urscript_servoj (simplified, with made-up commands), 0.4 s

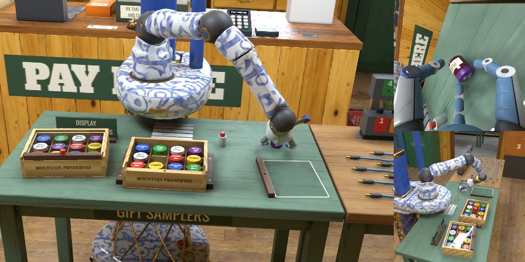R joints -37 71 20 76 24 69 41, 217 438 40, -79 11 -60, 60 -9 -80, 63, tips 0 -40 147, 34 20 146, -34 20 146. Torso joints 591. Base. Camera 1708 170 760, -90 0 -43, -2 100 4
servoj([-0.6388, 1.2451, 0.3547, 1.3225, 0.4270, 1.2005, 0.7127])
rq_move(141)
set_thumb([0.000, -0.040, 0.147])
set_index([0.034, 0.020, 0.146])
set_middle([-0.034, 0.020, 0.146])
set_torso([0.591])
set_base([0.000, 0.000, 0.0000])

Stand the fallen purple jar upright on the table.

servoj([-0.6418, 1.2552, 0.3547, 1.3273, 0.4280, 1.1836, 0.7074])
rq_move(191)
set_thumb([0.000, -0.026, 0.146])
set_index([0.023, 0.013, 0.147])
set_middle([-0.023, 0.013, 0.147])
set_base([0.000, 0.000, 0.0001])
